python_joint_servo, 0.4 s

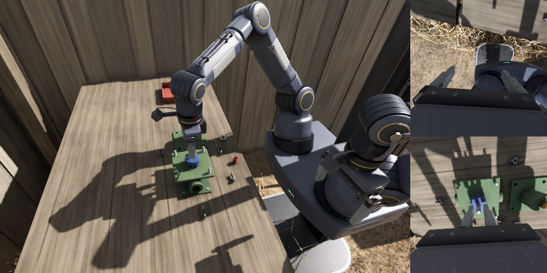R joints -14 36 15 81 -28 75 42, 497 -69 121, 0 0 -100, -9 -100 0, 22. L joints -32 -23 -6 127 -20 85 30, 220 220 173, 0 0 -100, 0 -100 0, 110. Torso joints 402. Base. Camera 607 440 641, -22 -72 -66, -96 29 0
right.servo_j([-0.236, 0.635, 0.270, 1.417, -0.489, 1.309, 0.738])
right.gripper.move(0.022)
left.servo_j([-0.555, -0.399, -0.110, 2.217, -0.358, 1.490, 0.517])
left.gripper.move(0.110)
torso.move(0.402)
base.move(0.000, 0.000, 0.000)

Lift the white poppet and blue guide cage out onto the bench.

right.servo_j([-0.235, 0.633, 0.269, 1.421, -0.490, 1.304, 0.739])
right.gripper.move(0.000)
